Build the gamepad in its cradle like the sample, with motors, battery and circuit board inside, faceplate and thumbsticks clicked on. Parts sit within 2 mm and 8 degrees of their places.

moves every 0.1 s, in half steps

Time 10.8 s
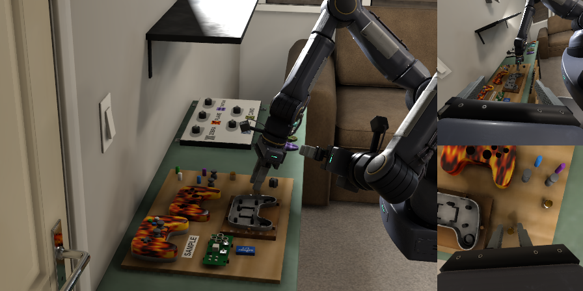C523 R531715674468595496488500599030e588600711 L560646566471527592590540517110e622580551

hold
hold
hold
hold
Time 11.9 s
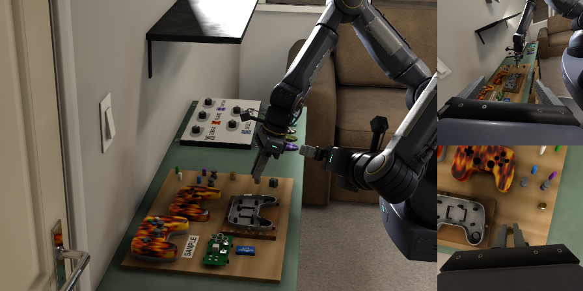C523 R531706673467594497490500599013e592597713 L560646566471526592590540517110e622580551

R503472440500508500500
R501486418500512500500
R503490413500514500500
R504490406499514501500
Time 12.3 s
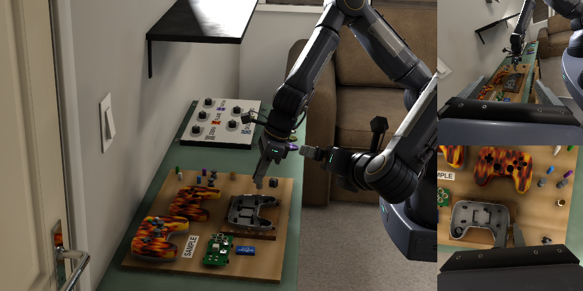C523 R531703655468595500499500600013e589596702 L559646566471527592590540517110e622580551

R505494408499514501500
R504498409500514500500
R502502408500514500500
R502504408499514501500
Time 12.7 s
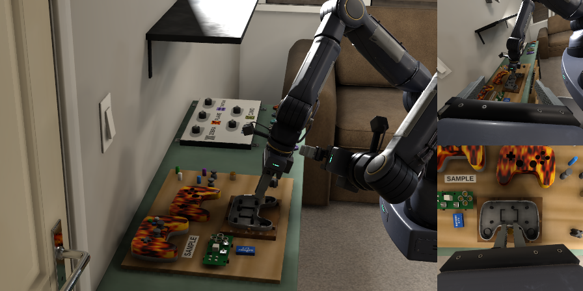C523 R531704635468595504510500600013e585599686 L559646566471527592590540517110e622580551

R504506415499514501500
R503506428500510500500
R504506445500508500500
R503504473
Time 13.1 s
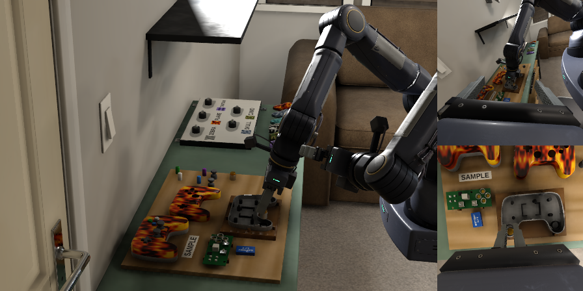C523 R531705620468594506517500599013e583604673 L559646566471526592590540517110e622580551

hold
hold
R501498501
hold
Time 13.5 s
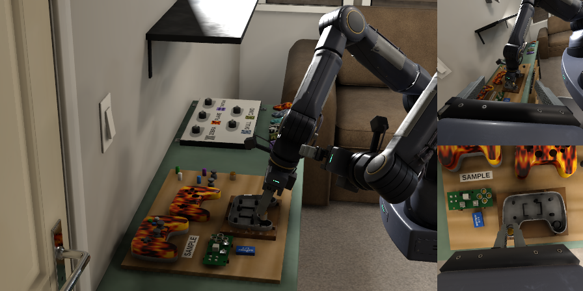C523 R531705620468594506517500599013e582604672 L560646566471527592590540517110e622580551

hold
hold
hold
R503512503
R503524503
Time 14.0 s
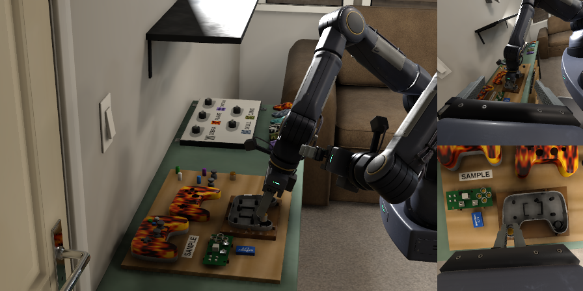C523 R531707620468594506517500599013e582605671 L560646566471526592590540517110e622580551

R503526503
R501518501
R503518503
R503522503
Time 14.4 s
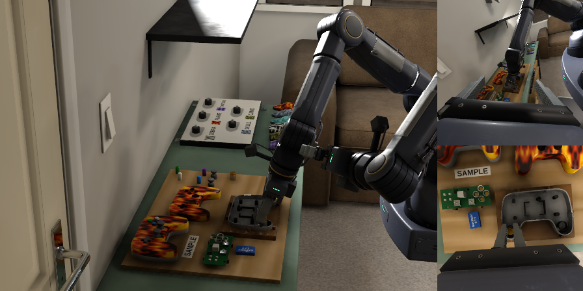C523 R531711620467594506517500599013e581606670 L560646566471526592590540517110e622580551

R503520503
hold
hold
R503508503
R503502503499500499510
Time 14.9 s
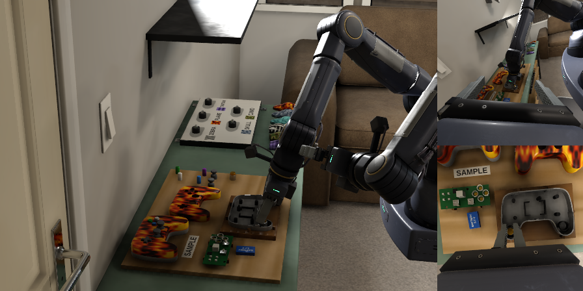C523 R531711620467594506517500599013e581607670 L559646566471526592590540517110e622580551

R503500503499500499509
hold
R501500501500500500500
hold
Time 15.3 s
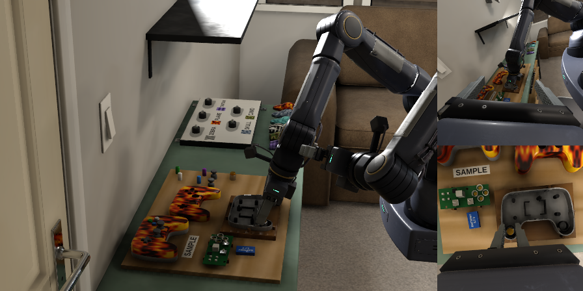C523 R531712620468594506517500598022e581607670 L559646566471526592590540517110e622580551

hold
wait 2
R503482503
R502466507500500500508
R496470531500498503500
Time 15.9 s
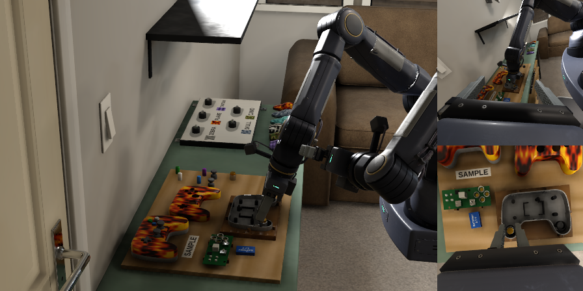C523 R531708621468594506517500599022e582605672 L559646566471526592590540517110e622580551

R488484562e512476538
R483490584502496504500e511476550
R481490593500496506500
R481494593500496506500
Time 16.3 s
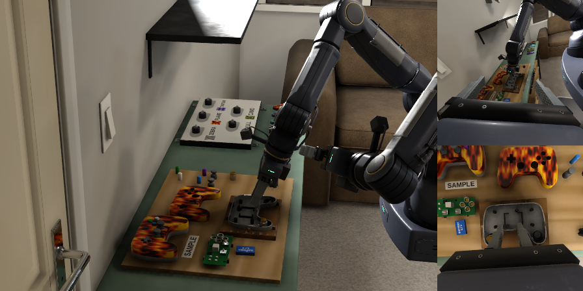C523 R528706634465594505515500599030e584600682 L559646566471526592590540517110e622580551

R481496593500496506500
R482498594500496506500
R481500596500496506500
R481502593502496504500
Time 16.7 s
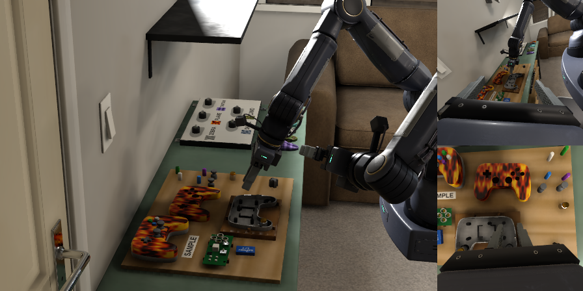C523 R523705657461592504511500599030e587597695 L560646566471526592590540517110e622580551

R481504593502496504500
R482508594500496506500
R481508596500496506500
R481510593500496506500
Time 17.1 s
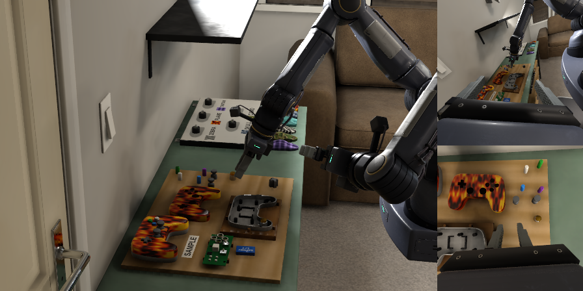C523 R520707675458591504509500600030e589598707 L559646566471526592590540517110e622580551

R483514587500496506500
R487512574500498506500
R490508556
R495504530500498503500
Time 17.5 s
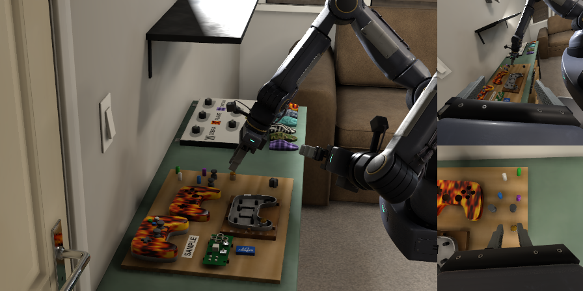C523 R516709693454589503506500600030e591600715 L559646566471527592590540517110e622580551

hold
hold
hold
hold
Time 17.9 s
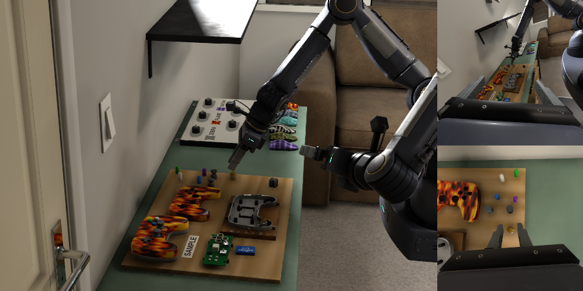C523 R516710695454589503505500600030e591600716 L560646566471527592590540517110e622580551

hold
R501512501
R500522500
R500522500
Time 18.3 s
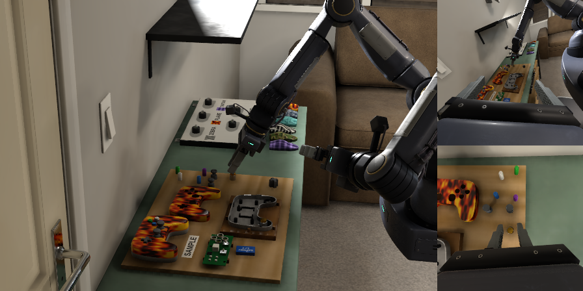C523 R515713695454589503506500600030e589601715 L559646566471527592590540517110e622580551

R500516500
hold
hold
hold
R503500500500500500470
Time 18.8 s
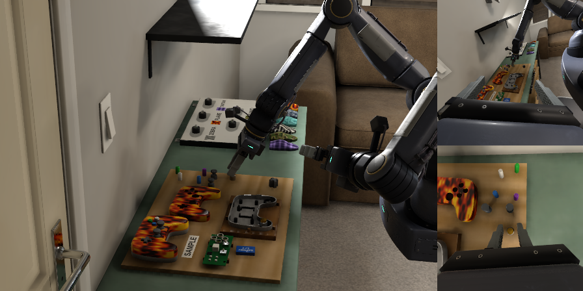C523 R515715695454589503506500600030e588602714 L560646566471527592590540517110e622580551

hold
hold
R503498503
hold
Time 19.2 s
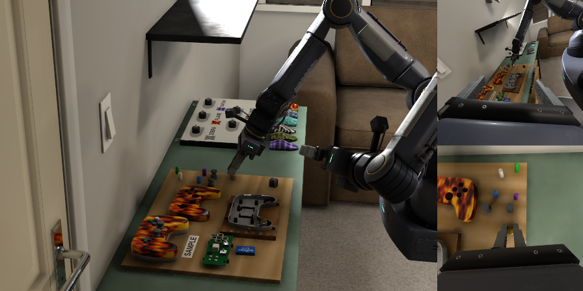C523 R515715695454589503506500600013e588602714 L560646566471527592590540517110e622580551

hold
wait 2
R501462501
R504432496
R520442469500502500500
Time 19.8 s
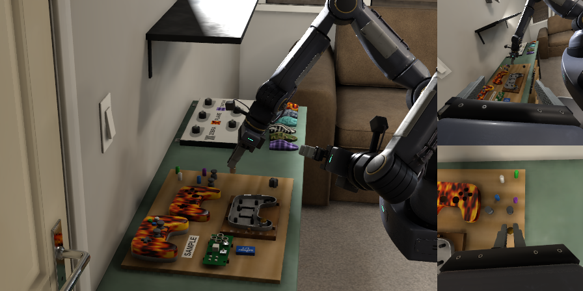C523 R515707695454589503506500600013e592599717 L559646566471527592590540517110e622580551

R532472440500506500500
R541484419500506500500
R546490413500506500500
R549494410500508500500
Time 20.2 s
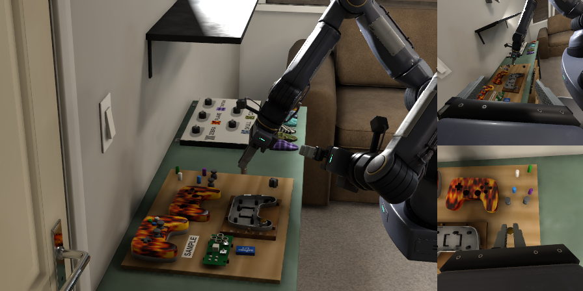C523 R523703678454589504510500600013e594593706 L559646566471526592590540517110e622580551

R549498412500508500500
R548502411500506500500e499490432
R548506414499506499500e498496431
R539508430e496500445
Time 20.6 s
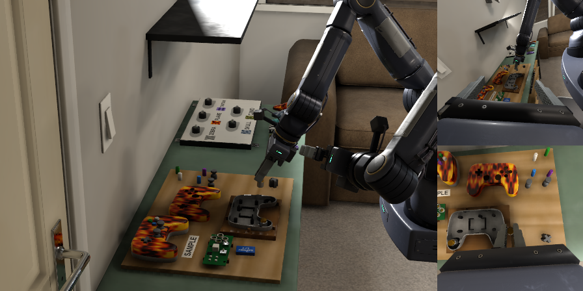C523 R533703659454589507515500599013e594591691 L559646566471526592590540517110e622580551

R531508447500504500500e495504458
R518506474
hold
R501498501
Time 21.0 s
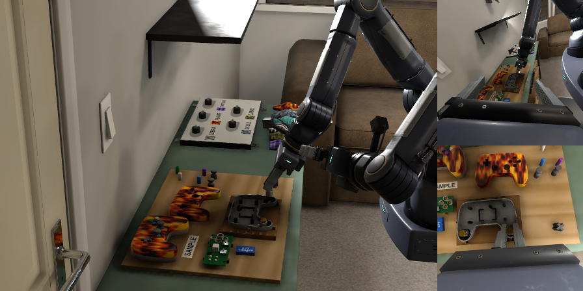C523 R537705651454589508517500599013e593591685 L559646566471526592590540517110e622580551

hold
R501500501
R501512501
R501524501
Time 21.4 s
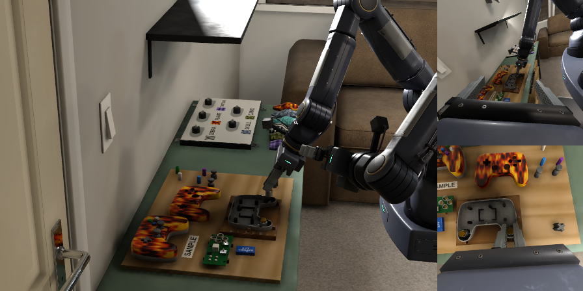C523 R537706651454589508517500599013e592592685 L560646566471526592590540517110e622580551

R500524503
R501518501
R501518501
R504522501
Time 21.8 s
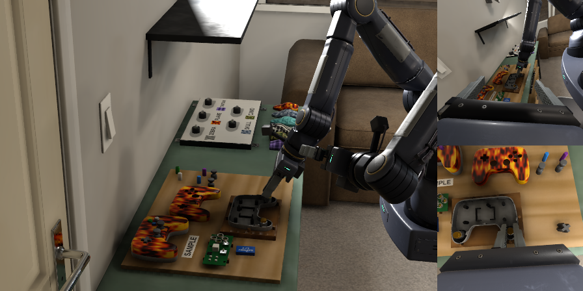C523 R537710651454588508517500599013e590594682 L560646566471526592590540517110e622580551

R504520501
hold
hold
R503508503
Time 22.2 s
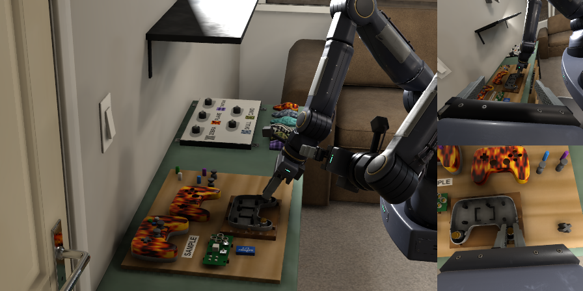C523 R537711651453588508517500599013e590594682 L560646566471526592590540517110e622580551

R503502503500500497510
R503500503500500497509
hold
hold
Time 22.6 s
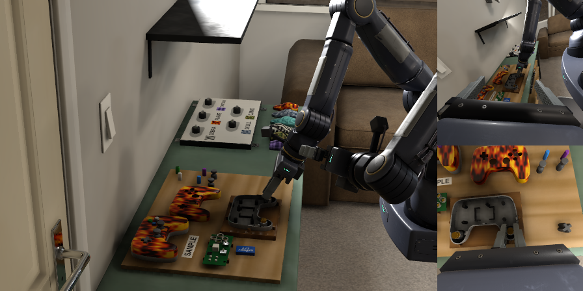C523 R537711651455589508517500599020e590594682 L559646566471527592590540517110e622580551

hold
hold
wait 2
R501482501
R501468496499500501520
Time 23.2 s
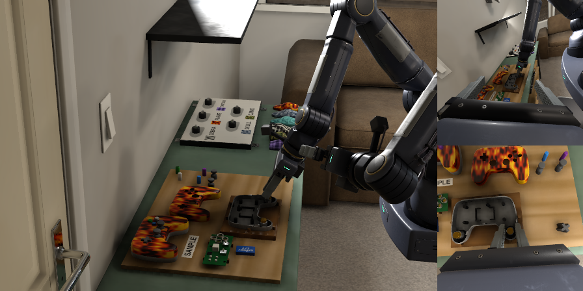C523 R537709651455589508517500599022e590593683 L559646566471526592590540517110e622580551

R493472469499498501500
R484486440500496503500
R476492419
R474494412502496504500
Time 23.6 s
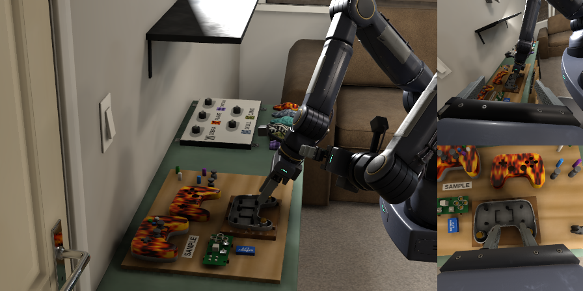C523 R532706638453588507515500599042e589595679 L559646566471526592590540517110e622580551

R475498408
R475502408499496504500
R474504406499496504500
R474508412500496506500
